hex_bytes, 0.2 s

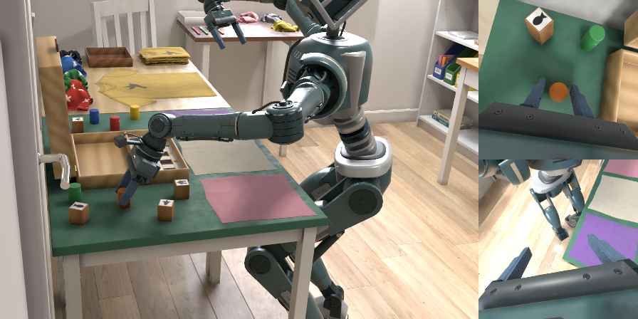R 8 516 2166, 52 74 -41, -61 -1 -79, 110. L -251 732 1379, -48 87 -14, -29 0 96, 48. Base. Camera 1525, 2 41 91, 100 -6 0

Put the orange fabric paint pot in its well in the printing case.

800800800800800800000800800800800800800974800800800
